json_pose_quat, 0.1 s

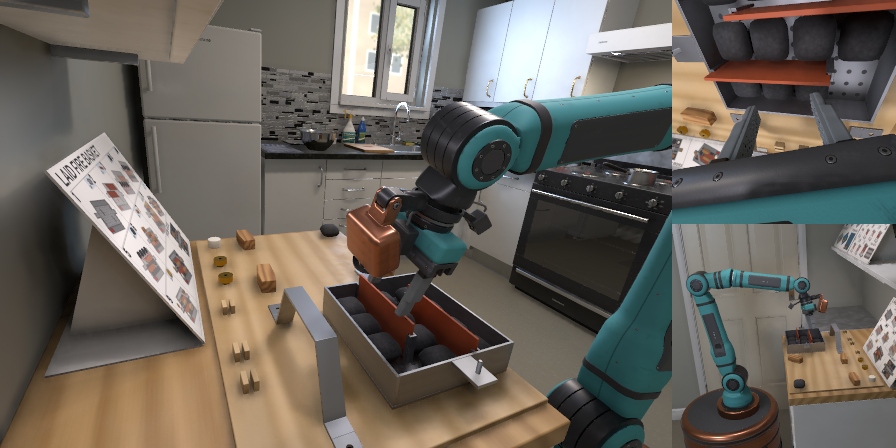R 530 0 108, 23 -20 -95, -34 90 -27, 57. Camera 716 420 355, -22 -92 -32, -98 20 7
{"arm": {"position": [0.530, 0.000, 0.108], "rotation": [0.093, -0.187, 0.970, -0.123], "gripper": 0.057}}

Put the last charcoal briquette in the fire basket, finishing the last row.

{"arm": {"position": [0.529, -0.086, 0.109], "rotation": [0.080, -0.305, 0.943, -0.104]}}
